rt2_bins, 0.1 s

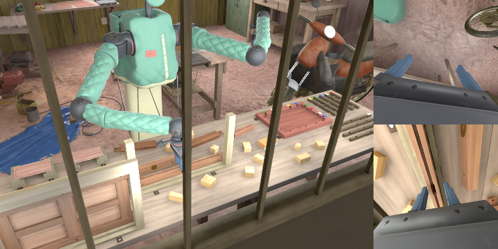R 873 -246 69, 0 1 -100, -100 9 0, 40. L 247 768 282, 0 0 -100, 0 100 0, 110. Base. Camera 1906 -811 1038, -73 43 -54, 51 86 0

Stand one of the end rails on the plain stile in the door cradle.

0 116 125 134 134 126 125 121 128 128 128 128 128 128 0 128 128 128
